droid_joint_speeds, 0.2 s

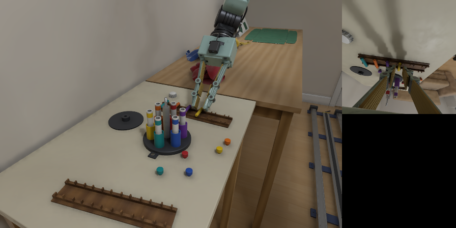R joints 35 58 94 41 63 26, 722 -233 45, 1 71 -71, -100 2 0, 26. Torso joints 147. Camera 497 432 407, 40 -77 -50, -89 -45 -2

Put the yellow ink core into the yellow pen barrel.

[-0.02, 0.01, 0.03, 0.03, -0.04, -0.03, 0.85, 0.000]
